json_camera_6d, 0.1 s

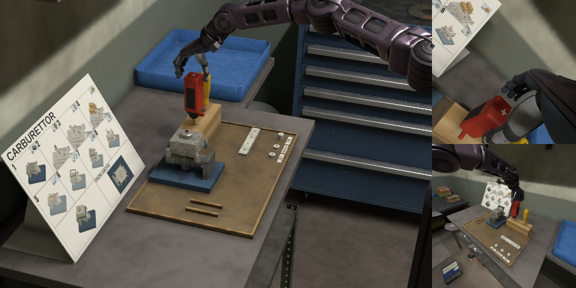R -64 -184 1943, 1 83 56, -94 -18 29, 64, tips 13 1 105, 18 78 106, 3 77 106, -10 78 103, -23 79 90. Base. Camera 2002, 1 -85 -53
{"arm": {"position": [-0.064, -0.184, 1.943], "rotation": [-0.338, 0.529, -0.778, -0.941, -0.183, 0.285], "gripper": 0.064, "thumb": [0.013, 0.001, 0.105], "index": [0.018, 0.078, 0.106], "middle": [0.003, 0.077, 0.106], "ring": [-0.010, 0.078, 0.103], "little": [-0.023, 0.079, 0.090]}, "base": [0.000, 0.000, 0.000]}

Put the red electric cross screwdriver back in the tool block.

{"arm": {"position": [-0.055, -0.214, 1.921], "rotation": [-0.338, 0.528, -0.779, -0.941, -0.183, 0.285], "gripper": 0.070, "thumb": [0.013, -0.002, 0.105], "index": [0.018, 0.081, 0.106], "middle": [0.003, 0.081, 0.106], "ring": [-0.010, 0.081, 0.103], "little": [-0.023, 0.081, 0.090]}, "base": [0.000, 0.000, 0.000]}
